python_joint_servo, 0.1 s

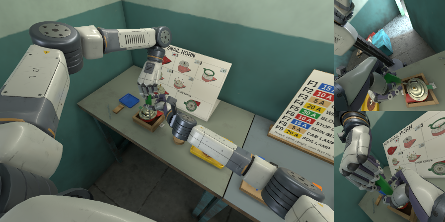R joints 52 -1 -81 77 -6 -26 139, 535 299 165, -2 95 -31, 100 2 0, 23, tips 15 21 124, 16 73 126, 6 43 74, -10 40 66, -22 39 59. L joints 97 38 -110 66 120 -110 -150, 534 302 207, 0 -1 -100, 100 4 0, 11, tips 16 -28 124, 15 -63 125, 7 -45 63, -10 -43 56, -22 -42 51. Torso joints 774. Base. Head 24 48. Camera 122 31 644, 61 27 -74, 41 -91 0
right.servo_j([0.903, -0.022, -1.416, 1.340, -0.109, -0.453, 2.426])
right.gripper.move(0.023)
right.move_thumb(0.015, 0.021, 0.124)
right.move_index(0.016, 0.073, 0.126)
right.move_middle(0.006, 0.043, 0.074)
right.move_ring(-0.010, 0.040, 0.066)
right.move_little(-0.022, 0.039, 0.059)
left.servo_j([1.697, 0.654, -1.921, 1.160, 2.096, -1.928, -2.614])
left.gripper.move(0.011)
left.move_thumb(0.016, -0.028, 0.124)
left.move_index(0.015, -0.063, 0.125)
left.move_middle(0.007, -0.045, 0.063)
left.move_ring(-0.010, -0.043, 0.056)
left.move_little(-0.022, -0.042, 0.051)
torso.move(0.774)
base.move(0.000, 0.000, 0.000)
head.move(0.420, 0.838)

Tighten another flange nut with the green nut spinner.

right.servo_j([0.903, -0.022, -1.416, 1.339, -0.109, -0.452, 2.426])
right.move_thumb(0.015, 0.020, 0.124)
right.move_index(0.015, 0.073, 0.126)
right.move_middle(0.006, 0.044, 0.074)
left.servo_j([1.699, 0.651, -1.924, 1.163, 2.084, -1.931, -2.621])
left.gripper.move(0.000)
left.move_thumb(0.016, -0.041, 0.121)
left.move_index(0.017, -0.050, 0.121)
left.move_ring(-0.010, -0.044, 0.055)
left.move_little(-0.021, -0.041, 0.051)
head.move(0.418, 0.837)
